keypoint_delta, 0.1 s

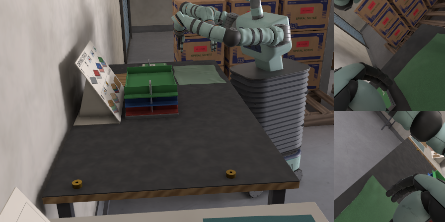R 243 473 1998, 0 100 0, 6 0 -100, 55, tips 12 6 105, 18 74 106, 3 74 105. L 65 474 1992, 0 100 0, 5 0 -100, 56, tips 13 -5 105, 18 -73 105, 3 -74 105. Base. Camera 1444, -1 39 92, 100 3 0

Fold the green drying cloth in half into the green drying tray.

R500539497499500505499500496t500500500i500500500m500500500 L500539497500501496499501505t500500500i500500500m500500500
